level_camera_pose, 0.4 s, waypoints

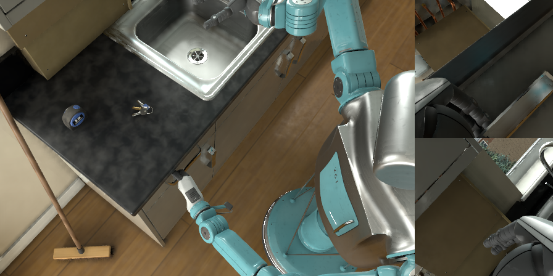R -8 618 611, -95 14 -26, -23 24 94, 96, tips 15 -12 123, 21 106 124, 4 106 125. L -87 1137 379, -41 71 57, 42 70 -57, 13, tips 15 -31 125, 21 -62 126, 4 -57 126. Camera 1931, 0 91 42, 100 0 0
R498655403405514474477524594096t500500500i500500500m500500500 L478784345459571557542570443013t500500500i500500500m500500500

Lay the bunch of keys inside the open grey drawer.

R498655403405514474477524594075i495500500m501441465 L478784345459571557542570443000t500493498i500504499m500503499
